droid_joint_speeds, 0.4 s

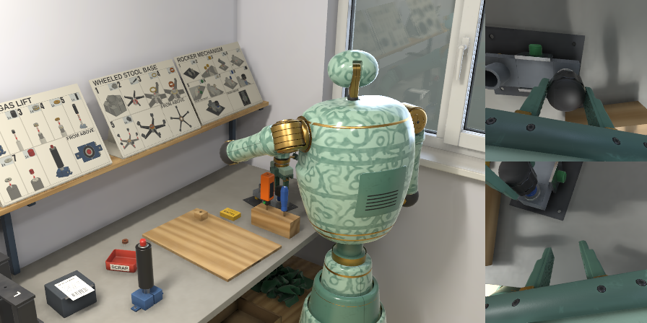R joints 1 8 -28 124 46 -104 20, 364 -62 94, 35 36 -86, 71 -71 0, 40. L joints 67 24 -88 95 93 -100 -160, 427 76 92, 0 0 -100, -99 -12 0, 53. Torso joints 368. Base. Camera -1556 1062 1164, 85 -35 -39, -38 -93 0

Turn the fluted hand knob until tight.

[0.00, 0.00, 0.00, 0.00, 0.00, 0.00, 0.00, 0.63, 0.01, -0.01, 0.00, -0.02, 0.03, -0.01, -0.02, 0.40, 0.000, 0.000, 0.000, 0.000]
